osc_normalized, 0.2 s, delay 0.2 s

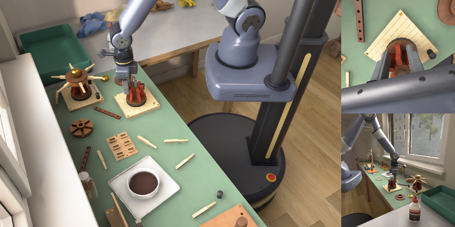R 477 100 79, 0 0 -100, 0 -100 0, 33. Base. Camera 302 968 833, 1 -70 -72, -100 -2 1

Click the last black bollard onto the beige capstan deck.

[-0.002, 0.003, 0.165, 0.000, 0.000, 0.000, 0.40, 0.000, 0.000, 0.000]
